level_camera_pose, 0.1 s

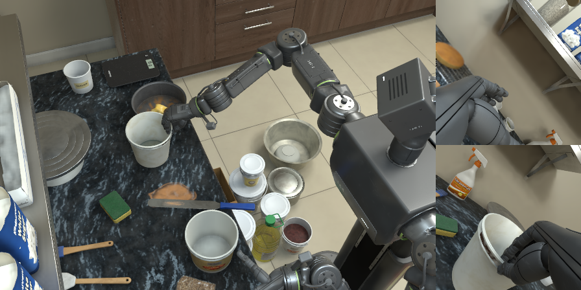R -140 1048 879, -33 94 -1, -94 -33 -4, 0, tips 13 34 104, 16 45 105, 4 45 105, -11 48 102, -23 41 92. L 36 909 354, -88 -1 48, 47 -13 87, 81, tips 13 10 103, 18 -89 104, 3 -89 105, -11 -90 102, -24 -88 86. Camera 1255, 1 79 62, 100 -1 0
R465762470467594499406467496000t500500500i500500500m500500500r500500500l500500500 L509727339412499548547487587081t500500500i500500500m500500500r500500500l500500500

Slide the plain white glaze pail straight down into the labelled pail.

R468758465468594495407467486000t504527486i500483492m500493496r501496498 L509727338
